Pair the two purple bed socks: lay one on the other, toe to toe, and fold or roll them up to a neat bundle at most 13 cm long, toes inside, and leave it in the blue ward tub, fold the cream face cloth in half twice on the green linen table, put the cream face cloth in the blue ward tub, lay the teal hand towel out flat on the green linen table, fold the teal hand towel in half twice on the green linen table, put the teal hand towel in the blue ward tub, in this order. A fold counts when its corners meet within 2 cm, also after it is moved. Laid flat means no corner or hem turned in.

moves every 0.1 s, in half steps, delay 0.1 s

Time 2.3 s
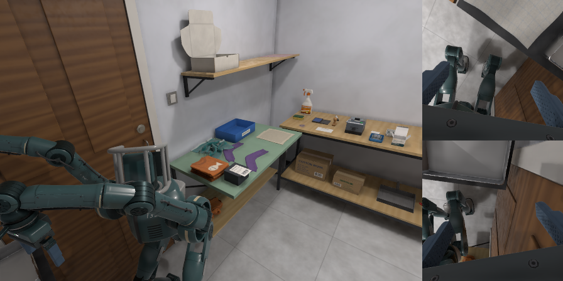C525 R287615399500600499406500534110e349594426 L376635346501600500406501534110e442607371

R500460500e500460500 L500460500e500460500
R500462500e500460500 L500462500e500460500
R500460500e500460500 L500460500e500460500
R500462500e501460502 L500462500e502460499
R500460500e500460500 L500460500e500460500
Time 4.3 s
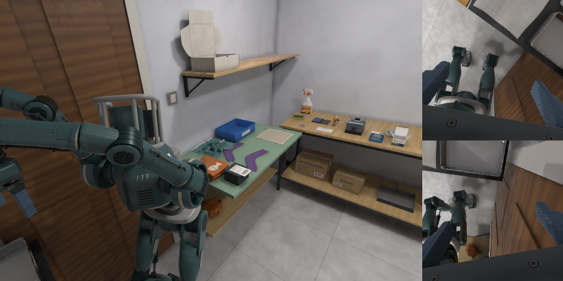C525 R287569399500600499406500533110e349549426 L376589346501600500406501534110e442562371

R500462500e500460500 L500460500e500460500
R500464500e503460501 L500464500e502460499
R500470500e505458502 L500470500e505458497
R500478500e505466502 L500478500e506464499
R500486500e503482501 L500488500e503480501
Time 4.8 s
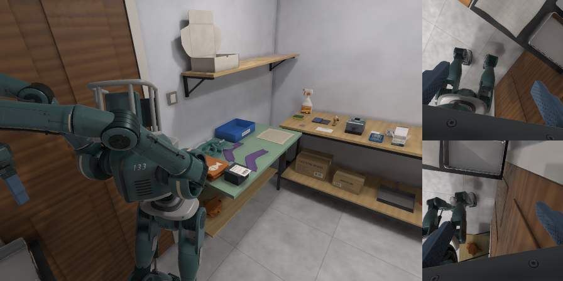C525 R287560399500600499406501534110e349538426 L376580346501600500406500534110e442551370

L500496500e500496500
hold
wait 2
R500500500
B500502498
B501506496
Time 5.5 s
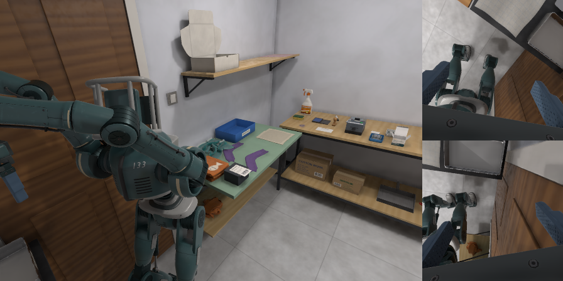C525 R287559399500600499406500534110e349536427 L376579346501600500406500534110e443549370

B502510493
B502514490
B503517488
B503520486
B504523483
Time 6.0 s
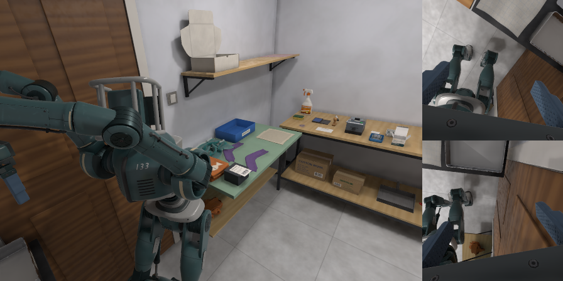C525 R291559400500600499407501536110e355536426 L379579345501600500407501537110e446549367

B505526481
B505529479
B505531477
B506532476
B506534475
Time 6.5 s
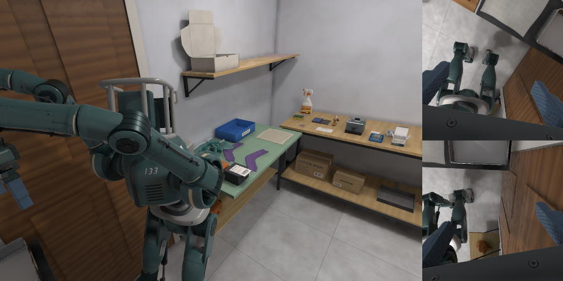C525 R302559403500600499410501543110e367536424 L385579342501600500410501544110e454549358

B506536474
B507537473
B507537473
B507538472
B507537473
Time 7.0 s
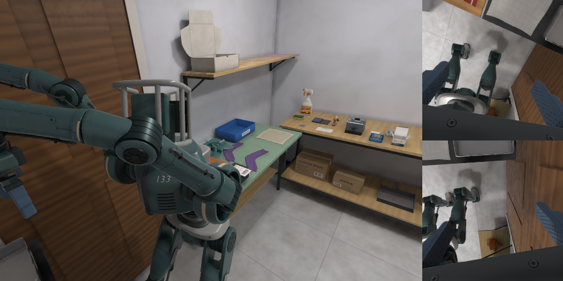C525 R317559406500600499415501552110e384536420 L393579336501600500415501553110e463549346

B507537473
B506536474
B506535474
B506534475
B505532477
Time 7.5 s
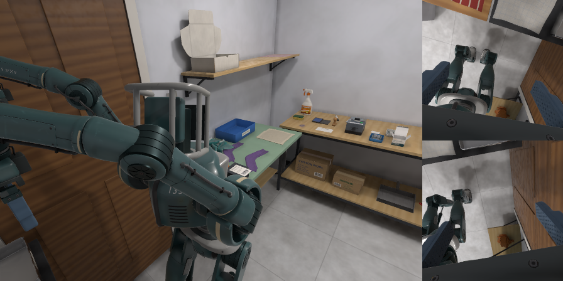C525 R331559407500600499420501560110e400536414 L400579330501600500421501561110e472549332

B505530479
B505527480
B504524482
B504521484
B503518487
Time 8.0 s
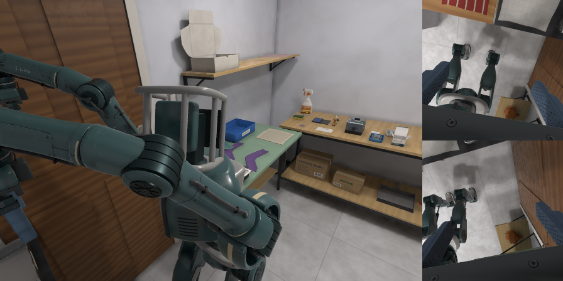C525 R344559406500600499426500567110e413536408 L407579324501600500426500568110e477549320

B502515489
B502512491
B502508494
B501504497
B498502498
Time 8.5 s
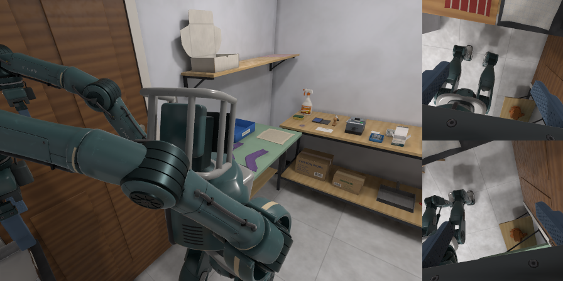C525 R350559406500600499429500570110e418536405 L409579321501600500429500570110e479549315

B492504496
B483509492
B474514487
B466518482
B459522478
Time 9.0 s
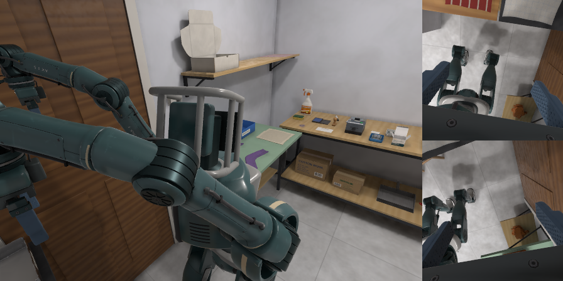C525 R358559412500600499430501572110e426536409 L415579325501600500431501572110e485549317

B453526475
B448529473
B444531471
B443531471
B443532470
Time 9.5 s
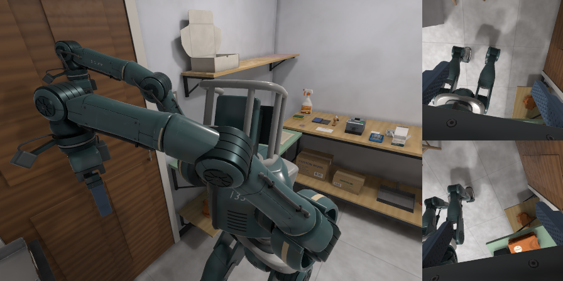C525 R387559431500600499437501578110e459536423 L436579340501600500437501578110e509549326

B444532470
B445531471
B449528473
B454525476
B461521479
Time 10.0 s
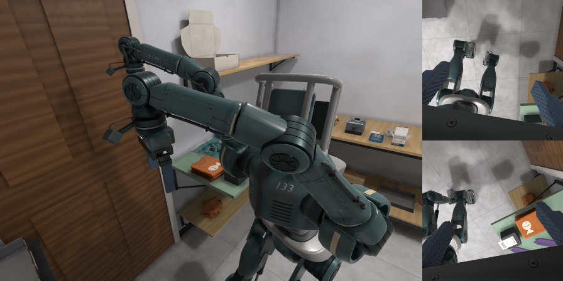C525 R433559453500600499447500585110e499536436 L470579357501600500448501585110e537549334

B469517483
B476513488
B485508492
B493503496
B498499497
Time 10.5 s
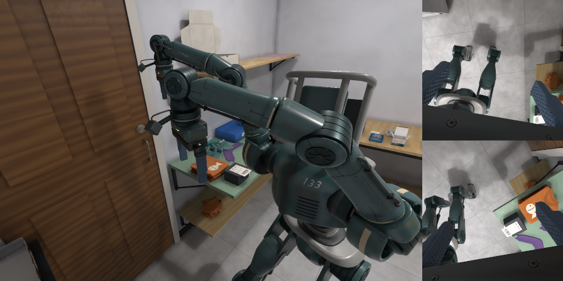C525 R455559462499600499452500588110e520536441 L487579363501600500453500588110e552549337

B497495494
B494492489
B491490484
B488488479
B485484474
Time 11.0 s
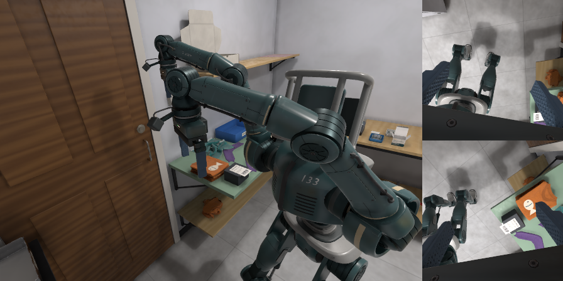C525 R458559470500600499455500589110e522536447 L486579370501600500456500590110e551549342

B483481469
B481479465
B478477461
B476475458
B475473454
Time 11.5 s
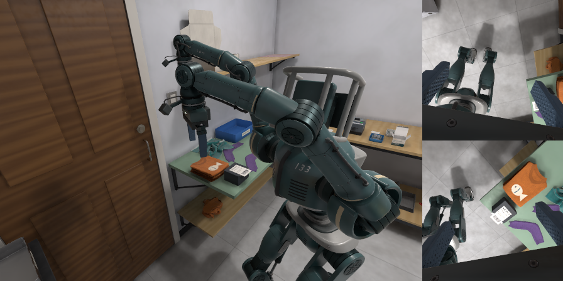C525 R472559499500600499466500594110e533536468 L488579397501600500467501594110e549549360

B473471451
B471469449
B469467446
B468466443
B467465441
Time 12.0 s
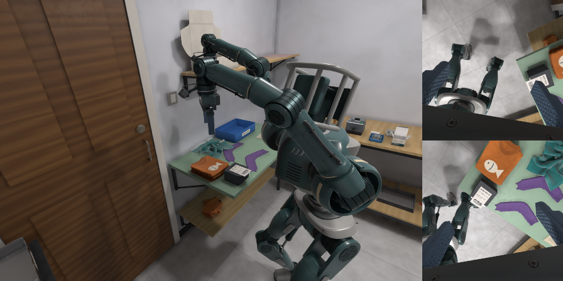C525 R502559540499600499485501599110e556536498 L498579437501600500486501599110e550549390

B467465441
B466464440
B465464439
B465464438
B465464438
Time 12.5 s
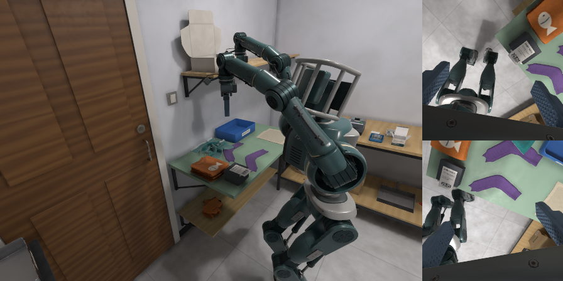C525 R547559582499600499509501600110e590536528 L519579482501600499509501600110e559549424

B465463439
B466464440
B467465441
B468466442
B469467445
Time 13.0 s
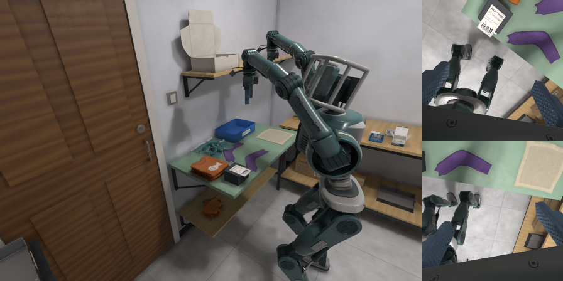C525 R601559612499600500532501595110e630536550 L551579522500600499532501595110e576549455

B470469448
B472471450
B474472453
B477474457
B479476462
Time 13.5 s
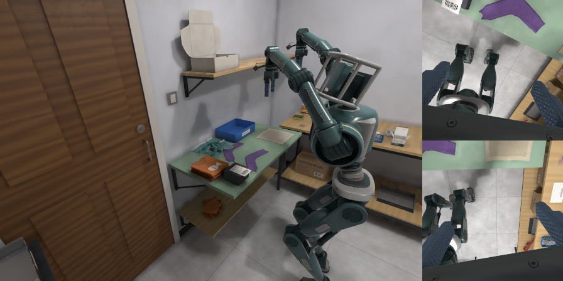C525 R652559626499600500550501587110e668536560 L584579548500600499551501586110e596549478

B481479465
B483481469
B485484473
B488487478
B491490483
